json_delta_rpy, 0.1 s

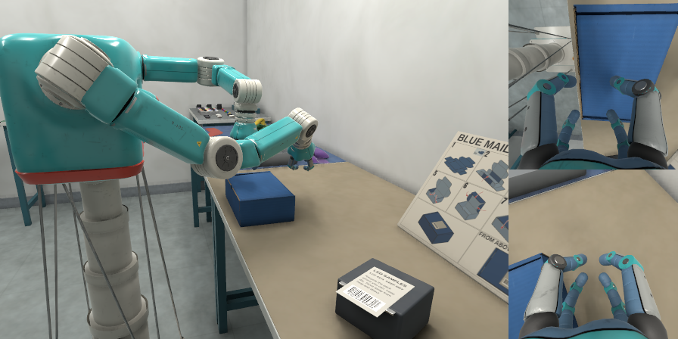R 606 47 928, 31 63 -71, 42 -76 -50, 29, tips 0 -21 123, 21 0 123, 0 21 123, -21 0 123. L 399 14 951, -7 0 -100, 72 69 -5, 66, tips 0 40 123, 40 0 123, 0 -40 123, -39 0 123. Base. Camera 162 -933 1229, 26 92 -29, 96 -28 0

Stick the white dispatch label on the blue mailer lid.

{"right": {"position": {"x": 0.3, "y": 0.0, "z": -0.2}}, "left": {"position": {"x": 0.4, "y": 0.0, "z": -0.2}, "grip": 0.53}, "base": {"forward": 17.3, "left": 0.0, "turn_left": 0.0}}
